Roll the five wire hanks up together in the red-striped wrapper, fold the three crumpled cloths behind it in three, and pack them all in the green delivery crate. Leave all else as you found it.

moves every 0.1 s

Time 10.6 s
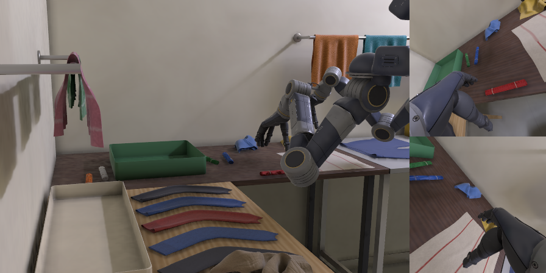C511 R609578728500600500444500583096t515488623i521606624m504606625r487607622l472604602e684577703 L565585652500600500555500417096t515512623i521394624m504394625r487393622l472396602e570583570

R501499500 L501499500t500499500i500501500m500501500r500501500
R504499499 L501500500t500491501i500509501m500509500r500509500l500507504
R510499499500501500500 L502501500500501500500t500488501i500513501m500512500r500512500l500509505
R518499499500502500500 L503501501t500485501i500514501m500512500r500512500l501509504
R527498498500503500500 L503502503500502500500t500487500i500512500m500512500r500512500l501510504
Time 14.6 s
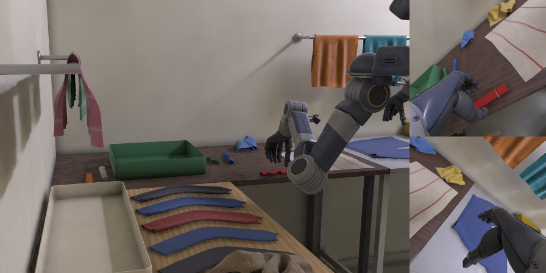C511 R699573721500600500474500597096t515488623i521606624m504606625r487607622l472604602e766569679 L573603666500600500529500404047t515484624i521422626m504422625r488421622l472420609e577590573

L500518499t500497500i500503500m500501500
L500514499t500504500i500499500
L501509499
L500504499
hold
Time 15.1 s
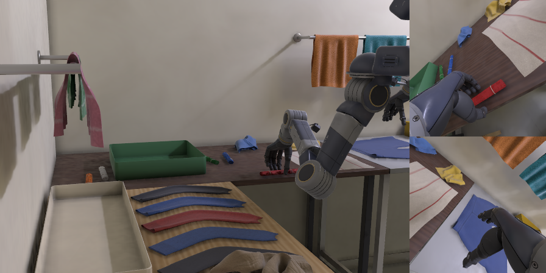C511 R699573721500600500474500597096t515488623i521606624m504606625r487607622l472604602e766569679 L573611666500600500529500404045t515483624i521423625m504423625r488422622l472420609e582593571

hold
Lt500496500i500504500m500504500r500504500l500506500
Li500505500m500505500r500505500
Lt500496500i500505500m500505500r500505500l500506500
Lt500497500i500505500m500505500r500505500l500506500
Lt500497500i500505500m500505500r500505500l500506500
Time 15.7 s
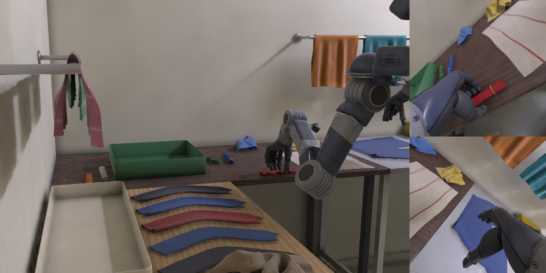C511 R699573721500600500474500597096t515488623i521606624m504606625r487607622l472604602e766569679 L573611666500600500529500404035t515479624i521429625m504429625r488428622l472428609e582593571

Lt500497500i500505500m500505500r500505500l500505500
Lt500497500i500505500m500505500r500505500l500505500
Lt499497500i500505500m500505500r500505500l500505500
Lt499497500i500505500m500505500r500505500l500505500
Lt500496500i500505500m500505500r500505500l500505500
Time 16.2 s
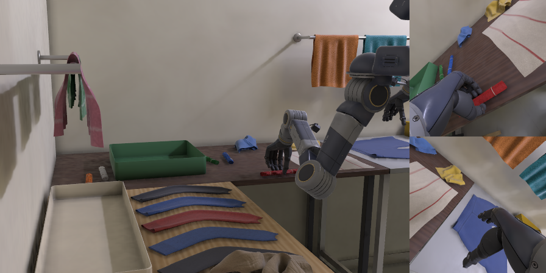C511 R699573721500600500474500597096t515488623i521606624m504606625r487607622l472604602e766569679 L573611666500600500529500404023t515475624i521437626m504437625r488436622l472436609e582593571

Li500506500m500505500r500505500l500504500
Lt500496500i500506500m500505500r500505500l500504500
Li500502499m500501499r500506500l500504500
Lt501489498i500504498m500501499
Lt502481495i499508497m500503498
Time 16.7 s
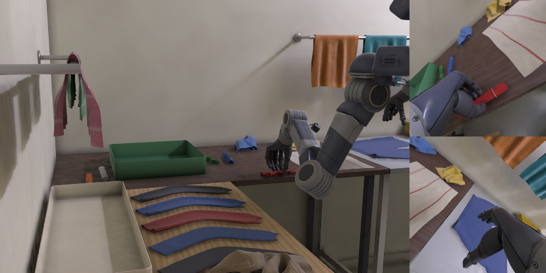C511 R699573721500600500474500597096t515488623i521606624m504606625r487607622l472604602e766569679 L573611666500600500529500404018t515473625i521441625m504440625r488443622l472443609e582593571

R500499499 Lt501484495i499507497r500503499
Lt501492497i500504498m500502499
Lt500496499i500503499m500501500
Lt500495499
hold
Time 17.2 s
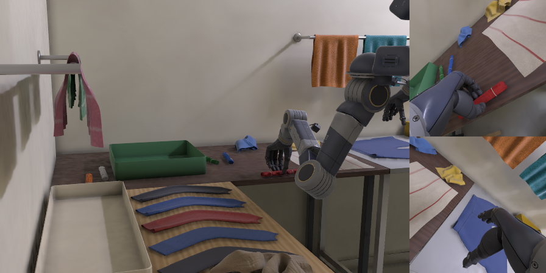C511 R699573721500600500474500597096t515488623i521606624m504606625r487607622l472604602e766569679 L573611666500600500529500404017t515473624i521440625m504440625r487444622l472443609e581593571

hold
L500499499
L501496500
L501492500t500492498i500505499m500503499r500501499l501502500
L502489501i500505499r500501500e490494504
L504486503t500496499i500504499
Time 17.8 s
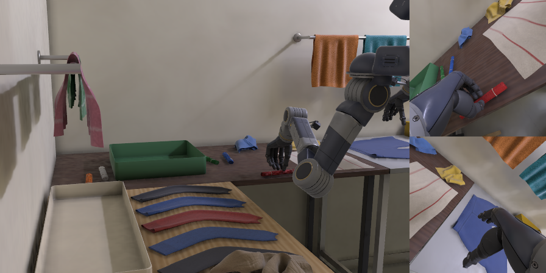C511 R699573721500600500474500597096t515488623i521606624m504606625r487607622l472604602e766569679 L574608666500600500529500404007t515466622i521445624m504443625r487446621l473445609e579591572

L507484506t500497500m500502500l500501500
L513485511t500502502i500500501m500502501r500503500l500502500
L519487517500501500500t500501502i500501502m500504501
L525489522t500499501i500502501m500504500
L530490526500501500500t500496501i500504500m500504500
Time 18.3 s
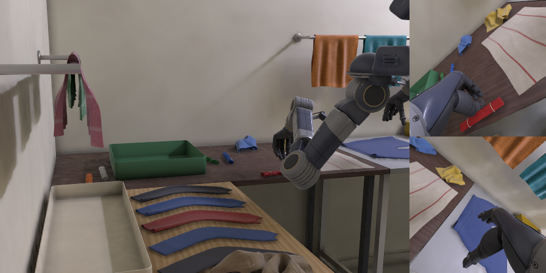C511 R699573721500600500474500597096t515488623i521606624m504606625r487607622l472604602e766569679 L582600674500600500528500404003t515465624i521447626m504447625r487449622l473447609e572588584

L523493520t500495501e491493529
L510497508t500495500e496496511
Lt500496499i500502499e499499501
L500500498t501490497i500506498m500503499
Lt502483493i499509496m500505497
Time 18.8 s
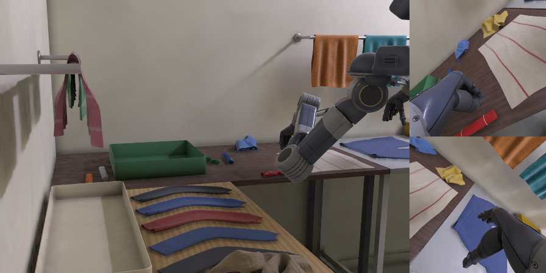C511 R699573721500600500474500597096t515488623i521606624m504606625r487607622l472604602e766569679 L588599680500600500528500404000t515460624i521449626m504450625r487449622l473447609e570586591

Lt501490497i499506498m500503499
Lt501495498i500503499m500499500r500498500l499498501
L498500497t500508501i501489502m500488502r500490501l498490502
L496500495t500522501i501479501m499478501r500480501l498479501
L494501493500499500500t500527501i500477500m500476501r500478500l500478500
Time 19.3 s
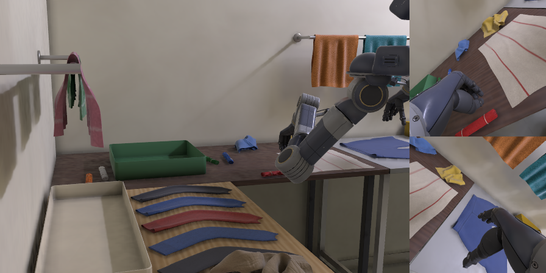C511 R699573722500600500474500597096t515488623i521606624m504606625r487607622l472604602e766569679 L587599679500600500528500404011t515466625i521439627m504440626r487438622l471436611e570586590

L492502492t500520500i500482498m500485499l501485499
L490502490500499500500m501490499r500490499l502490499
L489502488
L489502488500499500500
L489502488
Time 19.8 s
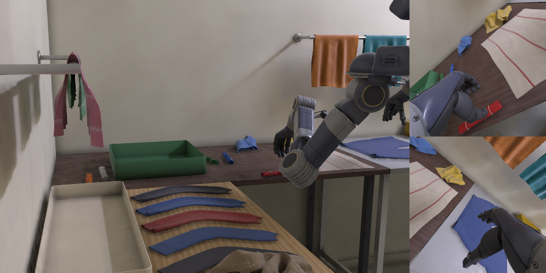C511 R699573721500600500474500597096t515488623i521606624m504606625r487607622l472604602e766569679 L582600674500600500529500404049t515485625i521421625m504421625r487421621l472418610e572588583

L489502488500499500500
L488502488
L488502489500499500500e503500486
L489502489e503500487
L491502490500499500500e504501489
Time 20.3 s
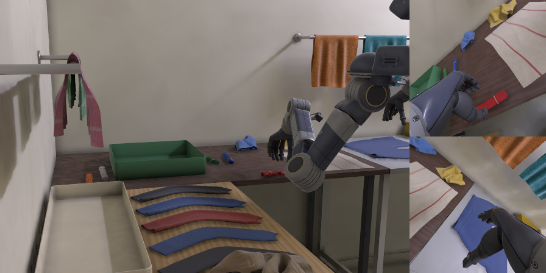C511 R699573721500600500474500597096t515488623i521606624m504606625r487607622l472604602e766569679 L575602668500600500531500405050t515486625i521421625m504421625r487420621l473418610e575589576

L494501492
L495501495
L497500497
L499500498
hold
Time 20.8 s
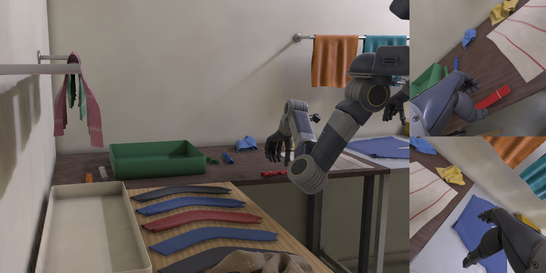C511 R699573721500600500474500597096t515488623i521606624m504606625r487607622l472604602e766569679 L573602666500600500532500405050t515486625i521421625m504421625r487420621l473418610e576590573

hold
L500501499
L500504499
L500507500
L501510500
L501513499
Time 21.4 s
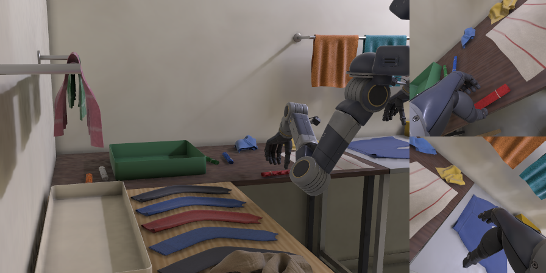C511 R699573721500600500474500597096t515488623i521606624m504606625r487607622l472604602e766569679 L573605666500600500532500405050t515486625i521421625m504421625r487420621l473418610e578591572

L500515499
L500514499
L500512499
L500508499
L500505499
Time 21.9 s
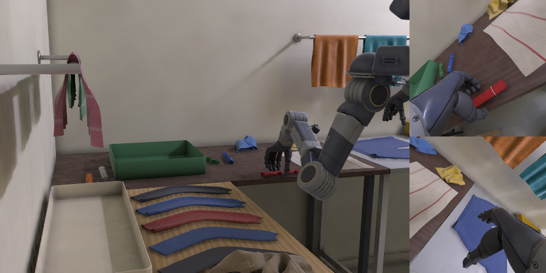C511 R699573721500600500474500597096t515488623i521606624m504606625r487607622l472604602e766569679 L573612666500600500532500405050t515486625i521421625m504421625r487420621l473418610e583594570

hold
hold
Lt500493500i500505500m500505500r500505500l500503500
hold
Lt500494500r500505500l500503500
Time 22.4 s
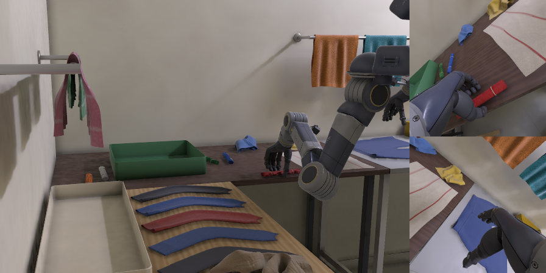C511 R699573722500600500474500597096t515488623i521606624m504606625r487607622l472604602e766569679 L573612666500600500532500405042t515482625i522423625m504425625r487425621l473421610e584594570

Lt500499500i499505500m500504500r500505500l500503500
Li499505500m500504500r500505500l500503500
Li500505500m500504500r500505500l500503500
L500502499i500505500m500504500r500505500l500504500
Li500506500m500504501r500505500
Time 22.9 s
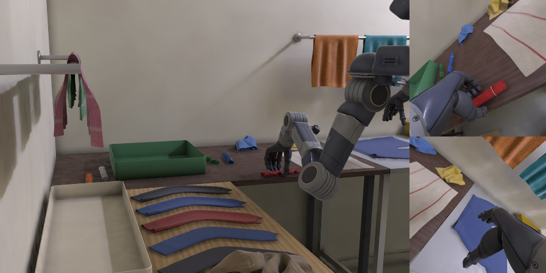C511 R699573722500600500474500597096t515488623i521606624m504606625r487607622l472604602e766569679 L573612666500600501532500405038t515482625i521427626m504431625r487432621l472425610e584594570

Li500506500m500504501r500505500l500504500
Li500507500m500505500r500505500l500504500
Li500507500m500506500r500505500l500504500
Li500508499m500506499r500505500l500505500
L501503498499500500500i500509499m500506500r500505500l500505500
